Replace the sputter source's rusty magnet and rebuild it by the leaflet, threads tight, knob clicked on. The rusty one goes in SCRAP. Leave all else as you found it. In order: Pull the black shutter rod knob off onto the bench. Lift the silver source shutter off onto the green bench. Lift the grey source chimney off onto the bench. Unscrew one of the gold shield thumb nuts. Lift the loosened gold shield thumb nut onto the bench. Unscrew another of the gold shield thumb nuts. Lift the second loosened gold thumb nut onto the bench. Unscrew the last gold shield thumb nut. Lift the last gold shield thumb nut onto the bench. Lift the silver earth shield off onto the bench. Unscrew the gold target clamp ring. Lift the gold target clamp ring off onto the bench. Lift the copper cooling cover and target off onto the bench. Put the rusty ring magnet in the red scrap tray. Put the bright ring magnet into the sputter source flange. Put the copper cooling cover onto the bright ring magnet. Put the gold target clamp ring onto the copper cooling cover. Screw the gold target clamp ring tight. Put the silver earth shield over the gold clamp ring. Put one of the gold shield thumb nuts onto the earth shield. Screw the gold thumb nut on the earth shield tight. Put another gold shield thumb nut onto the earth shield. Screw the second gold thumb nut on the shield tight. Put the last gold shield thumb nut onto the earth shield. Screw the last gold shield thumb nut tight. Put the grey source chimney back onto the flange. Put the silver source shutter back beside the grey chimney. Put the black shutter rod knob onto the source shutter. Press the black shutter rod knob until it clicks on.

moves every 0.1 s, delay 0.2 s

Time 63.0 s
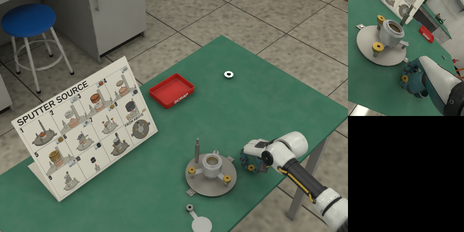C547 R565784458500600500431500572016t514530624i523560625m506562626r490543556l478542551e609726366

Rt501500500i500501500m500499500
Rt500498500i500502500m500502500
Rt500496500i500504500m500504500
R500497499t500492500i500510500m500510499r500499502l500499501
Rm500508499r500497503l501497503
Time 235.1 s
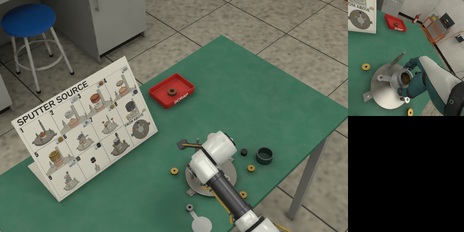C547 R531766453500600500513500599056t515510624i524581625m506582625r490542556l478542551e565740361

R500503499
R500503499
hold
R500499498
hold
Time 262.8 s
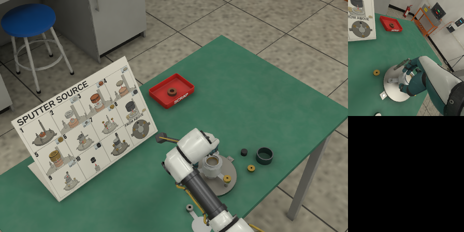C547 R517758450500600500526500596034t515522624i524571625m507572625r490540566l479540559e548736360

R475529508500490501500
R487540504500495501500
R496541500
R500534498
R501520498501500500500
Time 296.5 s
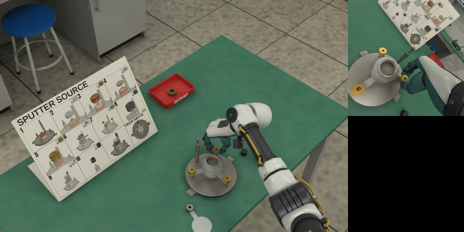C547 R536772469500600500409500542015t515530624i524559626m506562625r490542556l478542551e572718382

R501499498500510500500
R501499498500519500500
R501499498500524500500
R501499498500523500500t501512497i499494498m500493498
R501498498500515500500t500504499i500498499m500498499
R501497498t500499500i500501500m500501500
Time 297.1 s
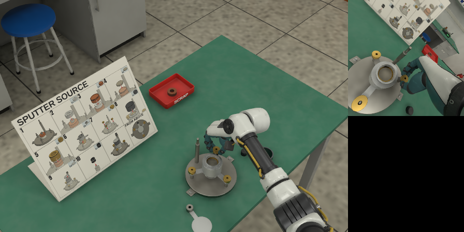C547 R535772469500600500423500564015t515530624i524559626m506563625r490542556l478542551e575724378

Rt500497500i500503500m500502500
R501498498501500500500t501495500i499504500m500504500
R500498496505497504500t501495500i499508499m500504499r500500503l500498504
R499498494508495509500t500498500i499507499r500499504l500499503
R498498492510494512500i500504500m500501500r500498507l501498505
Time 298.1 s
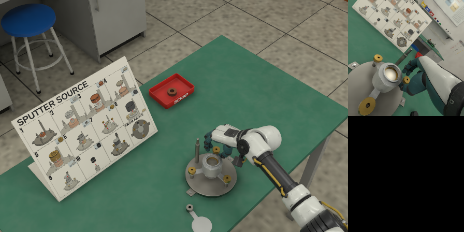C547 R534771466478596518424472559029t515525624i523569626m507569625r490540565l478540557e591729370

R511503499l501500501
R508502511m499494498
R514501517m499491498
R519500518m499490497
R506493520i499496499m499492498
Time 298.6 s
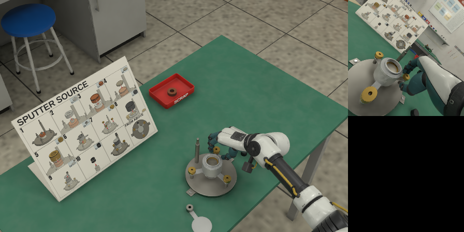C547 R538773467472594521424465555031t515525624i524570626m507574626r490540566l479540559e597728369

R485486518i499491498m500499500
R477487501m500502501
R483493482i500499500
R485497476i500501500
R484499480t505501500m500501500
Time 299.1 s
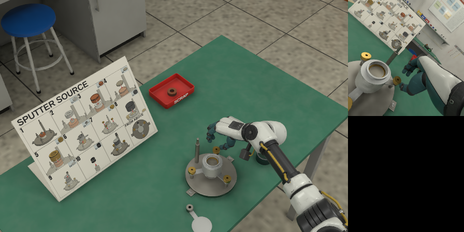C547 R536770473473594520424466556027t513525624i524567625m506567625r490540566l479540559e589725375

R498505481t507504500
R517511483t506506500
R520509496t501502500
R513503510t499500500m500499500
R516502517m499494499
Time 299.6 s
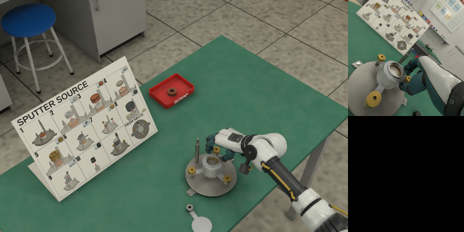C547 R536772463472594521424465556029t517526624i524568625m507573626r490540566l479540559e597729367

R519500518m499492499
R504493520m500492499
R485487519i498490499m500498500
R478488501m500501500
R483493482i500499500m500502500
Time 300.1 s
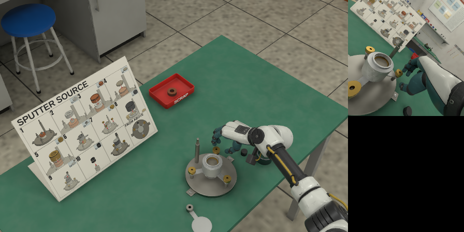C547 R540772473472594520424466556027t515525624i524570625m506566625r490540566l479540559e594725373

R485497477i500501500
R483498481m500501500
R498505482t506504500
R517511483t505506500
R521509495t501502500
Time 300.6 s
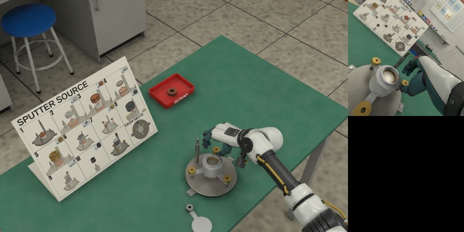C547 R532770467473594520424466556030t514523625i523568625m506568625r490540566l479540559e592729370

R513503509t499500500
R515502517m499494499
R518500518m499492498
R505493521m499492498
R486487519i498491499m500498500
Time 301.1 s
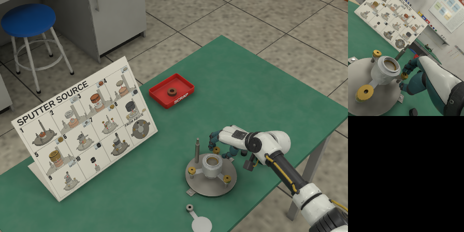C547 R539773468472594520424465555032t515526624i525575626m506571626r490540566l479540559e596727370

R478487501m500501501
R483493482i500499500
R485497477i501501500
R484499480t505501500m500501500
R498505481t507504500i500501500
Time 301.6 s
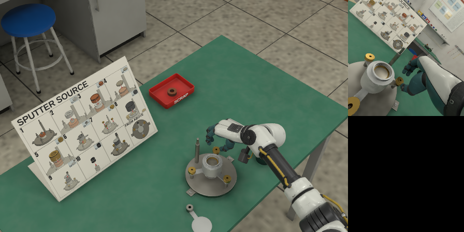C547 R535770470473594521424466556029t510523624i523567625m506568625r490540566l479540559e591726373

R517511483t505506499
R520509496t501502500
R512503510t499500500
R515502517m500493498
R519500518m499492498
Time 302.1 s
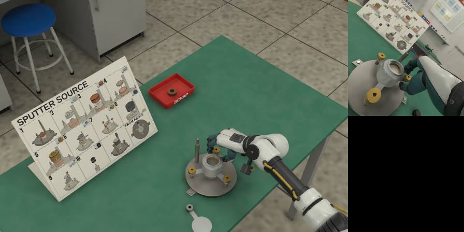C547 R537773465472594521424465555030t516526624i524568625m507574627r490540566l479540559e598729368

R505493520m500493498
R485486519i498491499m500498500
R478487501m500501500
R483493482i500499500m500502501
R485498476
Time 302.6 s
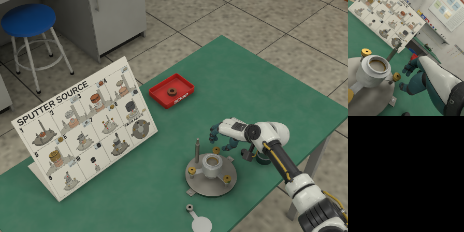C547 R537771475472594520425465556026t515526624i523568625m506566625r490540566l479540559e590724375

R483498480
R498505482t507504500i500501500
R517511483t505506500
R521509496t501502500
R513502510t499500500
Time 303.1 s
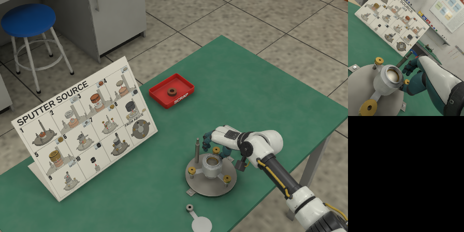C547 R534772465473594520424466556028t515525624i523568625m506568626r490540566l479540559e593730369

R515501517m499493498
R519501516m499492498
R509497511m499493498
R493493506i499490499m500498500
R488492501i499490499m500501501
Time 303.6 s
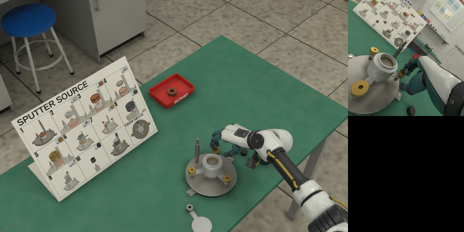C547 R541773470472594520424465556031t515526624i525576626m506568625r490540566l479540559e596726371

hold
Ri500501500
Rm500501500
hold
Ri500501500
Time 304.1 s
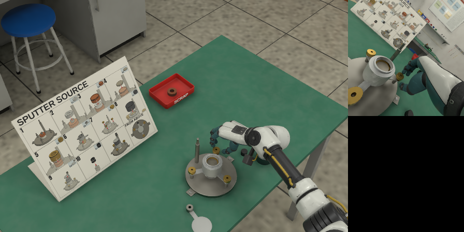C547 R539772471473594520424466556026t515526624i524567625m506568626r490540566l479540559e593726373

R499498499
hold
hold
hold
R496495507
R492492512
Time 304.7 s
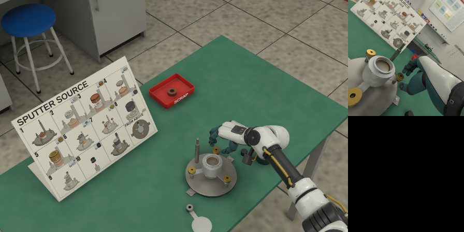C547 R538772471472594520424466556027t515526624i524568625m506568626r490540566l479540559e592726373

R489492499
R489496481
R486498477
R484499479t507500500
R497505480t510504500
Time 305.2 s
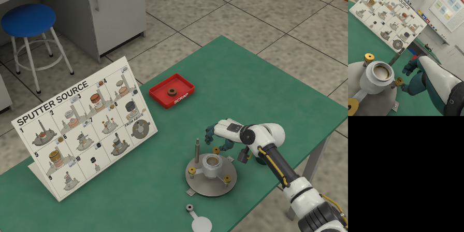C547 R535770471473594521424466556029t508524624i524568625m506568626r490540566l479540559e590726373

R516511482t508508500
R520510495t501503500
R512503510t498500500
R515501517m499494498
R518499518m499492498
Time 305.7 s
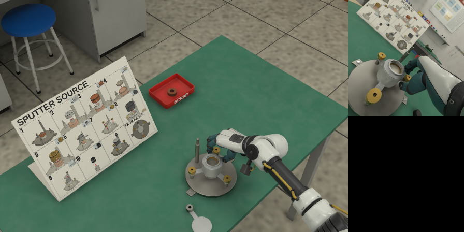C547 R537773465472594521424465555030t517526625i524568625m507574627r490540566l479540559e597729368

R505492520m499493498
R485485518i498492499m500499500
R478486501m500501500
R483493483i500499500m500502501
R485498477
